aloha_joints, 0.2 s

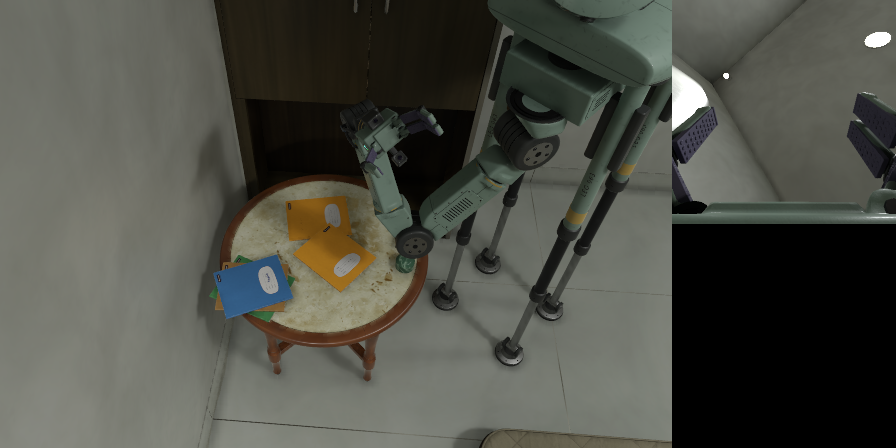R joints 26 35 19 129 111 -79 14, 578 -55 1175, 36 81 46, -90 17 40, 120. Torso joints 592. Base. Camera 1202 410 1933, -43 -45 -79, -72 69 0
[0.457, 0.610, 0.339, 2.260, 1.942, -1.372, 0.243, 1.00, 0.592, 0.000, 0.000, 0.000]

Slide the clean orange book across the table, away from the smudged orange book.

[0.316, 0.429, 0.455, 2.192, 1.976, -1.098, -0.098, 1.00, 0.592, 0.000, 0.000, 0.000]
